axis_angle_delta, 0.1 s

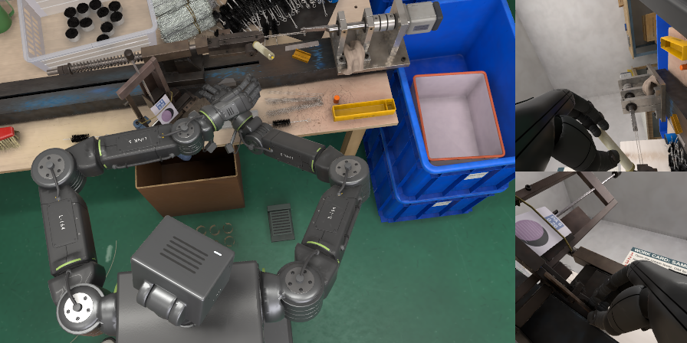R 661 -37 821, 69 61 -40, 30 26 92, 3, tips 13 33 104, 20 48 106, 6 48 106, -8 34 53, -18 34 48. L 587 -156 964, 88 -29 -38, 13 91 -40, 26, tips 13 -20 104, 18 -58 105, 3 -59 106, -10 -59 102, -23 -61 92. Base. Camera 0 -175 1983, 34 1 -94, -8 -100 -4

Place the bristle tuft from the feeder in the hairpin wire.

right position: -0.5 -0.6 0.0; rotation: -0.47 0.83 -0.29 0.1; gripper: 0.0; thumb: 0.0 0.2 -0.1; index: -0.1 -0.3 -0.1; middle: 0.0 -0.3 -0.1; ring: 0.0 0.0 0.1; little: 0.0 0.0 0.0
left position: 0.0 0.0 0.0; gripper: 2.6; thumb: -0.1 0.1 0.0; index: 0.0 0.0 0.0; middle: 0.0 0.0 0.0
base: 0.0 0.0 0.0
